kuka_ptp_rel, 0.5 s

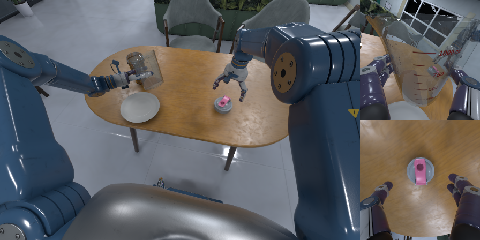R joints 125 -15 60 9 -63 -55, 659 -96 111, -1 0 -100, 45 89 -1, 116, tips 0 -67 145, 12 66 146, -12 66 146. L joints 121 41 85 80 -73 -31, 651 285 164, 60 -80 0, -70 -52 49, 106, tips 0 62 146, 12 -62 146, -12 -59 147. Torso joints 606. Camera 146 16 604, 53 12 -84, 22 -98 0

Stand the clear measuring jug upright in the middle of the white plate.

R: PTP_REL {A1 0.10, A2 -0.06, A3 0.11, A4 0.03, A5 0.04, A6 0.02}
R: GRIP(115.5)
L: PTP_REL {A1 -0.18, A2 5.60, A3 -0.95, A4 -10.15, A5 -0.50, A6 -14.09}
L: GRIP(91.3)
